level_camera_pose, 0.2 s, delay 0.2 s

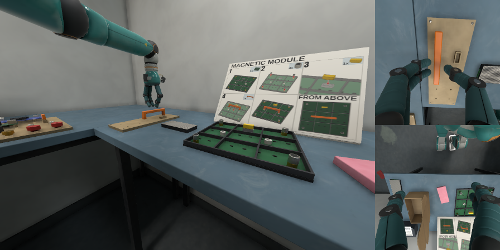R 232 -144 -9, 0 100 0, -84 0 54, 126, tips 0 -75 146, 12 74 147, -12 74 147. L -165 66 617, -1 100 1, 80 1 -60, 25, tips 0 21 145, 12 -20 147, -12 -20 147. Base. Head 33 16. Camera 941, 0 27 96, 100 0 0
R558464248500600500416500554126t500500500i500500500m500500500 L459516404499600501580501440025t500500500i500500500m500500500 B500500500 E500500

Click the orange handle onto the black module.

L459522404499600501580501440024m500501500 E499500
